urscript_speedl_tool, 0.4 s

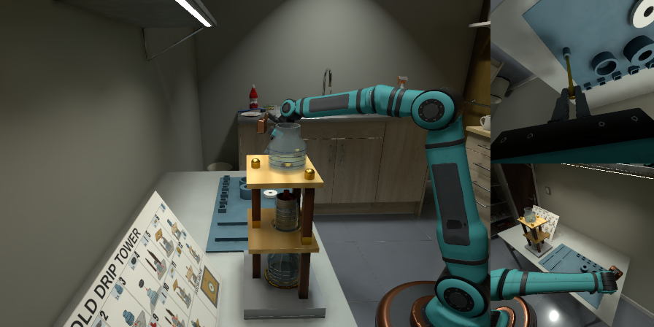R 96 410 1331, -48 87 12, -25 0 -97, 12. Camera 562, -1 33 94, 100 2 0

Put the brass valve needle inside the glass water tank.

speedl(in_tool([-0.036, 0.003, -0.063, 0.00, 0.00, 0.00]), a=5)
rq_move(236)
